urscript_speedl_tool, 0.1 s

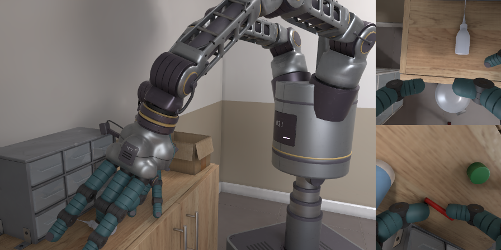R -182 436 902, -20 97 -12, 35 -5 -94, 27, tips 0 -30 208, 37 164 207, 0 25 210, -37 164 207. L -159 346 615, -38 92 6, 35 8 93, 46, tips 0 39 208, 37 -164 206, 0 -36 211, -37 -164 206. Camera 442, 0 21 98, 100 0 0

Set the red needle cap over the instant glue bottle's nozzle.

speedl(in_tool([0.000, 0.000, 0.000, 0.00, 0.00, 0.00]), a=5) # right
rq_move(230) # right
set_thumb([0.000, 0.012, -0.004]) # right
set_index([0.000, 0.000, 0.000]) # right
set_middle([0.000, -0.016, 0.000]) # right
set_ring([0.000, 0.000, 0.000]) # right
speedl(in_tool([0.000, 0.000, 0.000, 0.00, 0.00, 0.00]), a=5) # left
rq_move(196) # left
set_thumb([0.000, 0.000, 0.000]) # left
set_index([0.000, 0.000, 0.000]) # left
set_middle([0.000, 0.000, 0.000]) # left
set_ring([0.000, 0.000, 0.000]) # left
